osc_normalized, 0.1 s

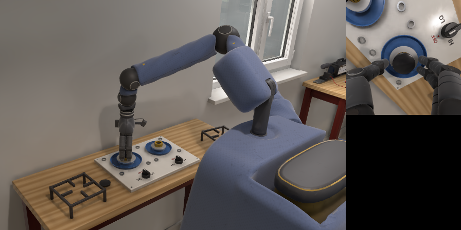R 750 -67 54, 1 1 -100, -80 60 0, 73, tips 0 -49 177, 15 47 178, -15 47 178. Base. Camera -396 716 871, 67 -62 -41, -66 -75 6

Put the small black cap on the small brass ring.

[-0.010, 0.016, 0.048, 0.000, 0.000, 0.000, 0.03, 0.000, 0.000, 0.000, 0.000, 0.000, 0.000, 0.000, 0.000, 0.000, 0.000, 0.000, 0.000]
